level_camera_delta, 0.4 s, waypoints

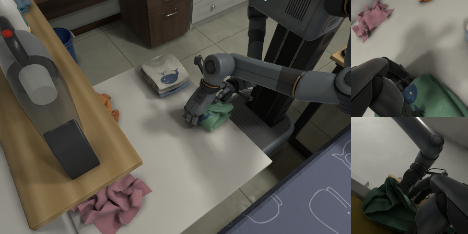R 153 758 594, -66 24 -71, -17 -97 -17, 74, tips 16 0 123, 28 90 125, 6 91 125, -17 90 121. L 82 731 532, 19 96 19, 70 -27 66, 50, tips 17 -14 124, 27 -80 125, 6 -81 125, -16 -81 121. Base. Camera 1496, 0 82 57, 100 0 0

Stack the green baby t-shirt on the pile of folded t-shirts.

R506493507499500501486t501511501i500496500m500498500r500494500 L500500500500500500499t500500500i500500500m500500500r500500500 B500500500
